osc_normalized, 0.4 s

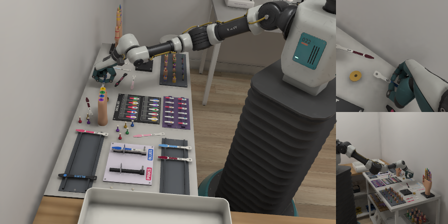R 428 -684 31, 0 0 -100, 67 -74 0, 0, tips 18 36 106, 19 56 108, 7 44 68, -10 41 59, -22 41 54. Base. Camera 1142 291 854, -60 -49 -63, -69 71 11

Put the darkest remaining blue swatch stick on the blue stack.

[-0.075, 0.564, 0.105, -0.002, 0.000, 0.206, 1.00, 0.000, 0.000, 0.000, 0.000, 0.000, 0.000, 0.000, 0.000, 0.000, 0.000, 0.000, 0.000, 0.000, 0.000, 0.000, 0.000, 0.000, 0.000]
